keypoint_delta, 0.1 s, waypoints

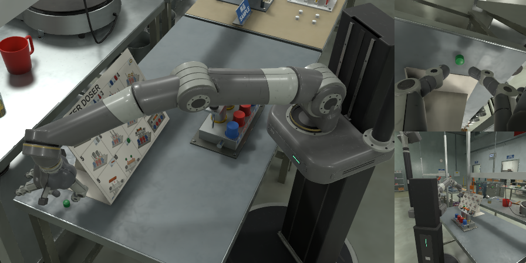R -355 1144 923, 0 98 22, -98 -5 21, 34, tips 0 -31 176, 30 125 157, 0 27 178, -30 122 159. Base. Camera 2017, 2 69 72, 100 -3 0

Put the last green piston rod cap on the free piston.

R502520499502500499493499499t500501500i500500500m500501500r500504496 B500500500
